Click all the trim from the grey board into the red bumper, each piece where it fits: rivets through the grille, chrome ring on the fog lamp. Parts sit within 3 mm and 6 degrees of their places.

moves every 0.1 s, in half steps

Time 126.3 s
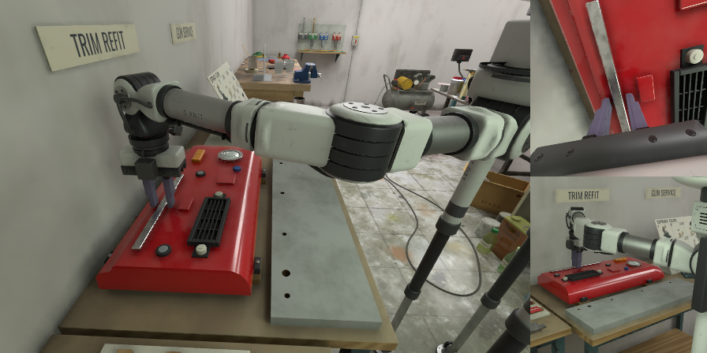C530 R446580361499600500600501498026e529528327

R506430501500500500540
R518420501500500500540
R536414500500500500540
R555414500500500498540
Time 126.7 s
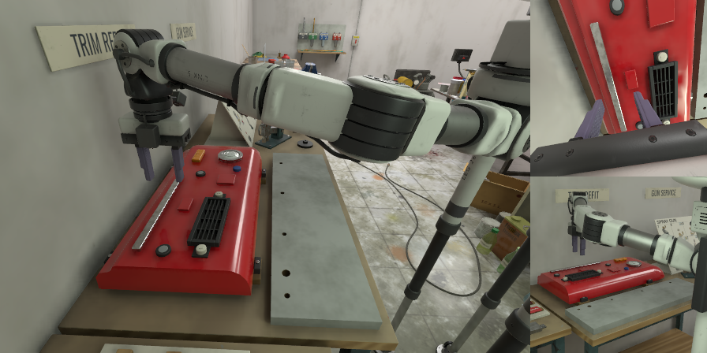C530 R451563361499600499600501498057e532520325

R571424501500500498530
R580438504
R569460502
R551478501
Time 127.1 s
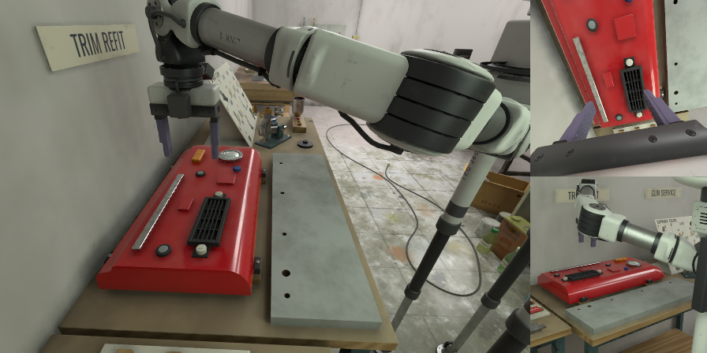C530 R466551361499600499600501497080e540512315

R527492501
R510498500
hold
hold
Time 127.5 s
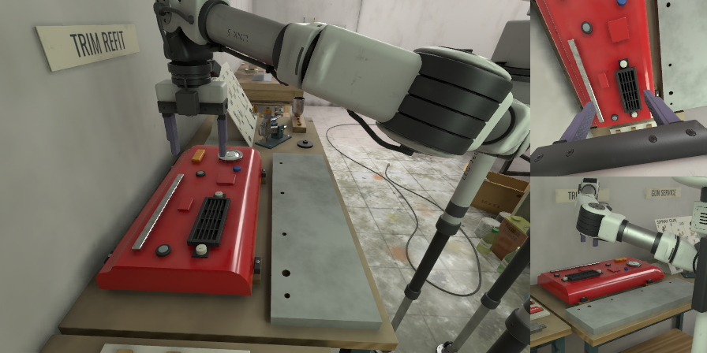C530 R469550361500600499600500497080e542511313

hold
hold
hold
hold
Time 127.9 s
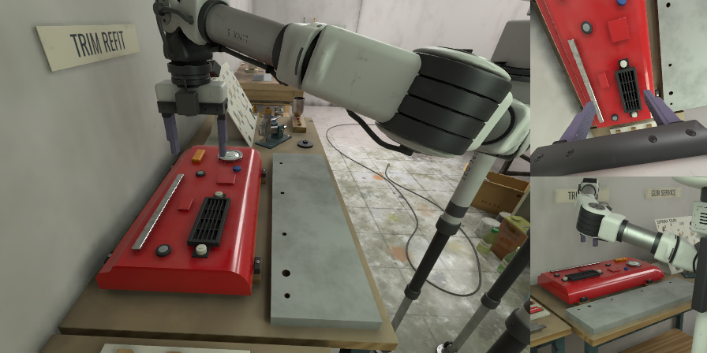C530 R468550361500600499600500497080e542511313

hold
hold
hold
hold
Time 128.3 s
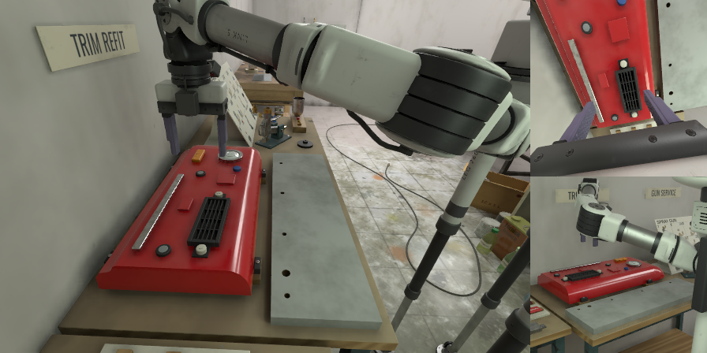C530 R468550361500600499600500497080e542511313

done
